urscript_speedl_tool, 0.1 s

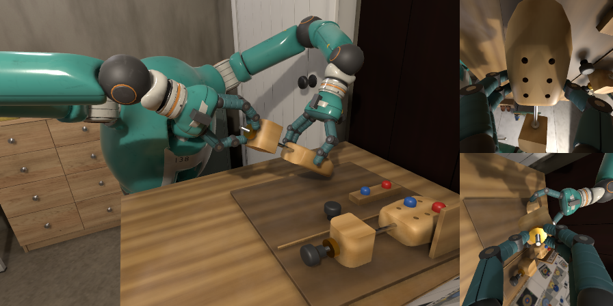R 19 147 488, 75 52 42, 55 -83 4, 21, tips 0 -19 145, 12 19 146, -12 19 147. L 155 237 565, -48 84 -26, 48 0 -88, 75, tips 0 47 145, 12 -46 146, -12 -43 147. Base. Camera 1160, -3 37 93, 100 8 0

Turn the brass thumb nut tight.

speedl(in_tool([0.000, 0.000, 0.000, 0.00, 0.00, 0.00]), a=5) # right
rq_move(244) # right
set_thumb([0.000, -0.045, 0.015]) # right
set_index([0.000, 0.031, 0.010]) # right
set_middle([0.000, 0.035, 0.010]) # right
speedl(in_tool([0.000, 0.000, 0.000, 0.00, 0.00, 0.00]), a=5) # left
rq_move(133) # left
set_thumb([0.000, 0.000, 0.000]) # left
set_index([0.000, 0.000, 0.000]) # left
set_middle([0.000, 0.000, 0.000]) # left
set_base([0.000, 0.000, 0.00])
